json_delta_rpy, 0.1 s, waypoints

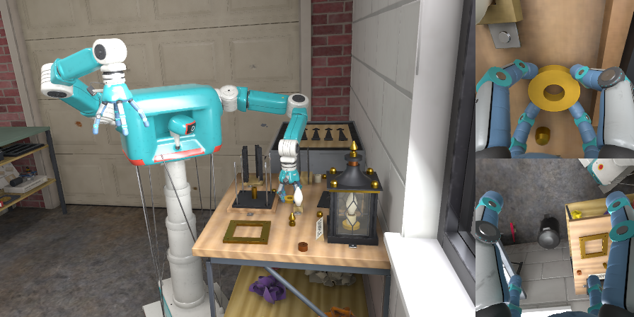R 515 -266 422, 0 0 -100, 0 100 0, 126, tips 0 -73 123, 72 0 123, 0 72 123, -72 0 123. L 413 365 14, 0 1 -100, 9 -100 -1, 51, tips 0 31 124, 33 0 123, 0 -33 124, -32 0 123. Base. Camera 1648 -391 645, -88 38 -30, 41 91 -6

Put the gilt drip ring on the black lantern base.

{"right": {"position": {"x": 0.3, "y": -0.8, "z": -0.2}}, "left": {"position": {"x": 0.0, "y": 0.0, "z": -0.1}, "rotation": {"roll": 0.0, "pitch": -0.1, "yaw": -0.2}, "grip": 0.27, "thumb": {"thumb_x": 0.0, "thumb_y": -13.9, "thumb_z": -6.0}, "index": {"index_x": -19.0, "index_y": 0.0, "index_z": -6.9}, "middle": {"middle_x": 0.0, "middle_y": 19.9, "middle_z": -7.0}, "ring": {"ring_x": 19.1, "ring_y": 0.0, "ring_z": -6.9}}, "base": {"forward": 0.1, "left": 0.0, "turn_left": 0.0}}
